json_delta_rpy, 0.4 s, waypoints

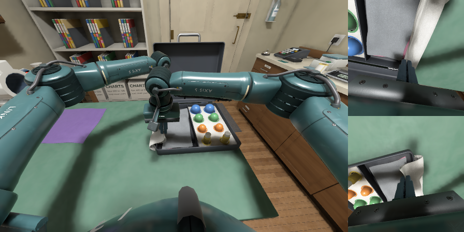R 419 78 84, 13 3 -99, -16 99 0, 2. L 594 107 84, 13 2 -99, -17 99 0, 2. Base. Head 6 40. Camera 114 8 418, 76 7 -65, 10 -100 0

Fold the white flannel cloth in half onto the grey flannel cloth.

{"right": {"position": {"x": 2.9, "y": -19.3, "z": -19.6}, "rotation": {"roll": -0.1, "pitch": 0.0, "yaw": 0.0}, "grip": 0.01}, "left": {"position": {"x": 4.0, "y": -19.4, "z": -19.9}, "rotation": {"roll": 0.0, "pitch": -0.1, "yaw": 0.0}}, "base": {"forward": -0.1, "left": 0.1, "turn_left": 0.0}}
